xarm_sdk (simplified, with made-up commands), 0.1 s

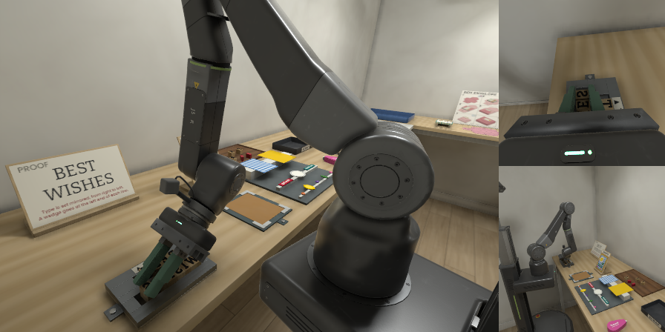R 266 286 38, -16 77 -62, 98 19 0, 24. Base. Camera -80 370 380, 71 -60 -37, -64 -77 4
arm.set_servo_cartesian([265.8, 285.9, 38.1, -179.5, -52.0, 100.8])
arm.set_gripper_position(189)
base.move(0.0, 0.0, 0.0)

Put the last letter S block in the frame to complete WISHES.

arm.set_servo_cartesian([265.6, 284.5, 33.5, -179.5, -52.0, 100.8])
arm.set_gripper_position(142)
